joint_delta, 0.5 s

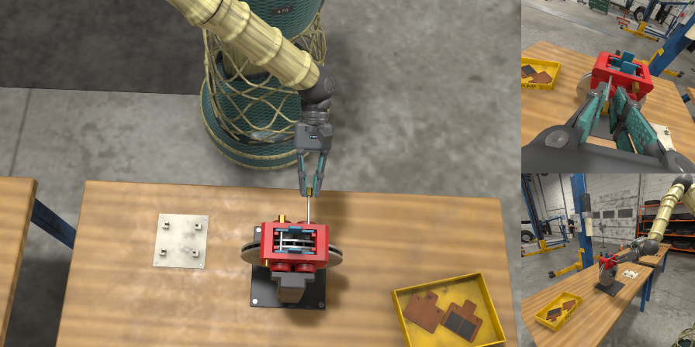R joints 143 14 39 127 58 66 133, 729 -68 306, 83 -24 -51, -28 -96 0, 16. Torso joints 547. Base. Camera 1100 -262 1435, -35 8 -93, 23 97 -1

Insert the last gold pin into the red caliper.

R487508488466488481477484 B500500500
